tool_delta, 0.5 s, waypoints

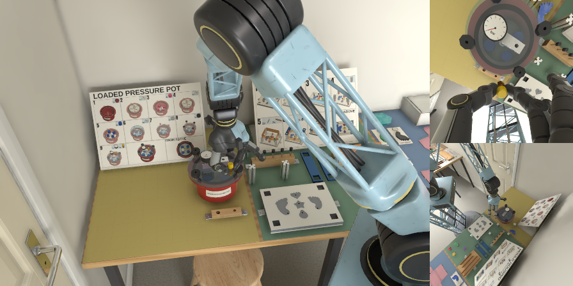R 16 789 838, 6 100 4, 82 -7 57, 7, tips 0 -17 175, 30 100 174, 0 14 177, -30 102 173. Camera 974, -3 64 77, 100 4 0

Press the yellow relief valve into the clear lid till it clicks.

R585532500500505416493t500516492i500495502m500473486r500498501
